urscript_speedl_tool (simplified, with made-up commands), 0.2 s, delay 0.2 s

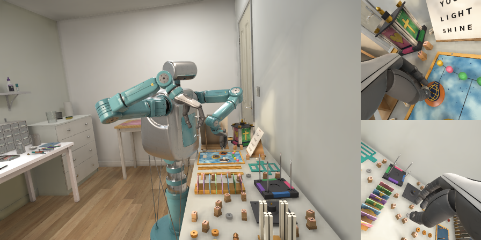R 42 173 868, 0 100 0, 95 0 -32, 19, tips 15 30 124, 22 65 126, 4 64 125. L 259 453 1408, -1 100 -1, -61 -1 -79, 7, tips 15 -36 124, 21 -58 126, 4 -58 125. Base. Camera 507, -1 17 99, 100 8 0

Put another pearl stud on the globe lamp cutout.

right: speedl(in_tool([0.000, 0.000, 0.000, 0.00, 0.00, 0.00]), a=5)
right: rq_move(203)
right: set_thumb([0.000, 0.000, 0.000])
right: set_index([0.000, 0.000, 0.000])
right: set_middle([0.000, 0.000, 0.000])
left: speedl(in_tool([0.000, 0.000, 0.009, 0.00, 0.00, 0.00]), a=5)
left: rq_move(255)
left: set_thumb([0.000, 0.000, 0.000])
left: set_index([0.000, 0.000, 0.000])
left: set_middle([0.000, 0.000, 0.000])
set_base([0.000, 0.000, 0.00])
